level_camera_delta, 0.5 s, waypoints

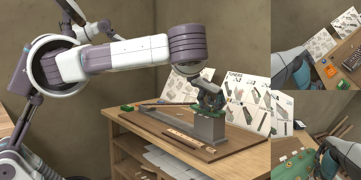R 337 398 1219, 6 100 -4, 83 -7 -55, 1, tips 19 43 134, 28 73 137, 9 55 79. L -82 215 1880, 1 100 0, -94 1 -35, 42, tips 22 -16 147, 21 -101 148, 9 -55 93. Base. Camera 566, -1 23 97, 100 4 0

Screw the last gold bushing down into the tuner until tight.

R500499500500501500506t504496500i499505499m500499512 L500500500t499499500i500500500m500500499 B500500500
